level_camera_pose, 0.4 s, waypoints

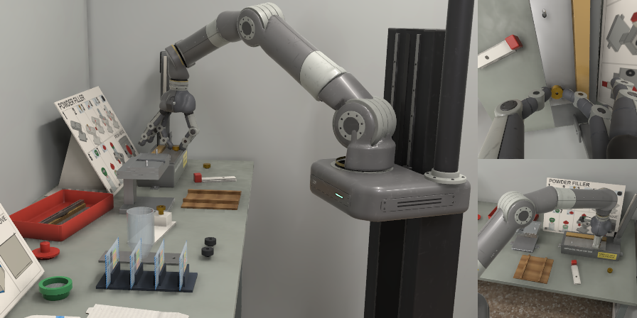R -195 395 1961, -5 100 1, -97 -5 24, 20, tips 0 -23 176, 30 104 172, 0 20 178, -30 102 173. Base. Camera 493, 0 22 98, 100 -2 0
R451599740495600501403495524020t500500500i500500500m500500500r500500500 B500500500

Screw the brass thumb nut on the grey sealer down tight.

R451598740495600501402495521028t500496500i500503498m500505500r500506497
